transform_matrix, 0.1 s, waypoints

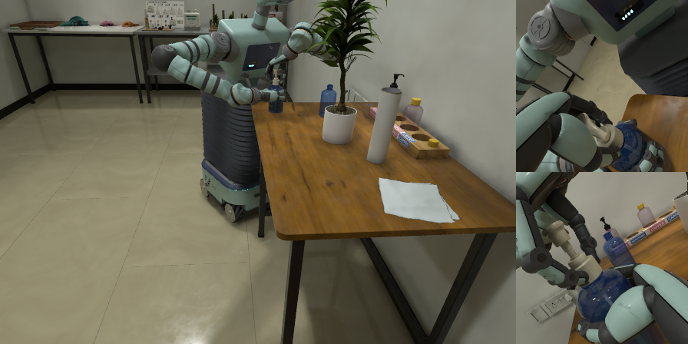R 423 -104 799, -48 85 -21, 87 49 -1, 32, tips 18 16 102, 27 62 103, 4 61 106. L 434 -123 857, -1 0 -100, 88 47 -1, 23, tips 12 -22 104, 21 -58 106, 6 -57 105. Base. Camera 1445 -952 1180, -70 52 -49, 59 81 2
right matrix: -0.096 0.873 -0.479 0.423 0.184 0.489 0.853 -0.104 0.978 -0.006 -0.207 0.799; gripper: 0.032; thumb: 0.018 0.016 0.102; index: 0.027 0.062 0.103; middle: 0.004 0.061 0.106
left matrix: -0.473 0.881 -0.006 0.434 0.881 0.473 -0.004 -0.123 -0.001 -0.008 -1.000 0.857; gripper: 0.023; thumb: 0.012 -0.022 0.104; index: 0.021 -0.058 0.106; middle: 0.006 -0.057 0.105
base: 0.000 0.000 0.000

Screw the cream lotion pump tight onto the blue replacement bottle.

right matrix: -0.106 0.875 -0.473 0.424 0.182 0.484 0.856 -0.104 0.978 0.004 -0.211 0.795; gripper: 0.018; thumb: 0.021 0.064 0.079; index: 0.016 0.032 0.094; middle: 0.004 0.041 0.098
left matrix: -0.472 0.882 -0.005 0.435 0.882 0.472 0.002 -0.122 0.004 -0.003 -1.000 0.857; gripper: 0.021; thumb: 0.013 -0.022 0.104; index: 0.021 -0.058 0.104; middle: 0.006 -0.057 0.103
